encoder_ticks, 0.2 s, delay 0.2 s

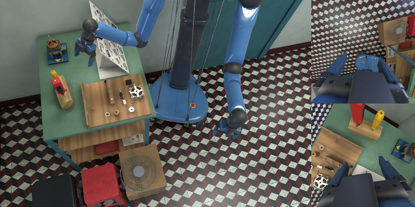R joints 61 10 124 6 -112 -30, 312 -586 232, 26 -28 -93, -48 -87 13, 91. L joints 2 28 81 0 -109 -2, 594 231 141, 0 0 -100, 0 -100 0, 94. Torso joints 754. Base. Camera 1103 -108 1356, -46 -3 -89, -15 99 4
2738,2160,3456,2111,777,1707,91,2067,2366,2974,2047,803,2028,94,754,0,0,2048

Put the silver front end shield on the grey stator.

2606,2081,3488,2128,774,1620,91,2068,2366,2974,2048,803,2028,94,754,0,0,2048
